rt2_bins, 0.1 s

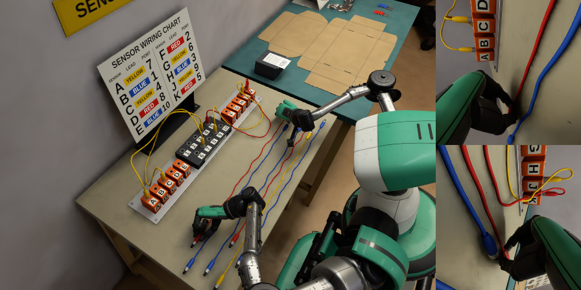R 507 -328 862, 0 -73 -68, 100 0 1, 3, tips 14 35 123, 16 61 125, 7 45 63, -10 43 56, -22 42 51. L 510 324 863, 1 73 -68, -100 0 -1, 1, tips 15 -36 124, 16 -59 125, 7 -45 63, -10 -42 56, -22 -42 51. Base. Camera 262 622 1805, 33 -53 -78, -84 -55 2

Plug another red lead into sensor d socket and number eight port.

0 128 128 128 128 128 128 242 128 127 128 128 129 128 128 128 128 128 128 128 128 128 128 128 128 128 128 128 128 255 128 128 128 128 128 128 128 128 128 128 128 128 128 128 128 128 128 128
